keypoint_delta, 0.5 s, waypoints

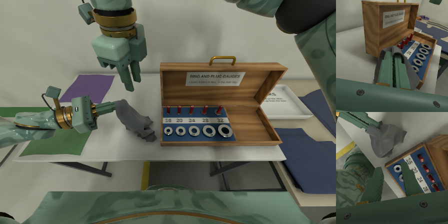R -96 203 247, -5 100 0, 33 1 95, 30. L -175 300 243, 88 14 45, 46 0 -89, 2. Base. Head 0 54. Camera 479, 0 81 58, 100 0 0

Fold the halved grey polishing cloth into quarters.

R551494487448492518449492518 L479431531485569480491569473 B500500500 E500500
